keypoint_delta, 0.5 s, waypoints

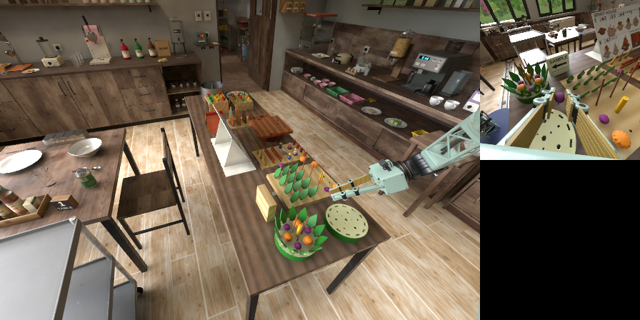R 427 670 567, -84 54 2, 18 24 95, 26. Base. Camera 788, 0 64 77, 100 0 0

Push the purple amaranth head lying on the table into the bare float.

R546555479496492503482469499 B500500500
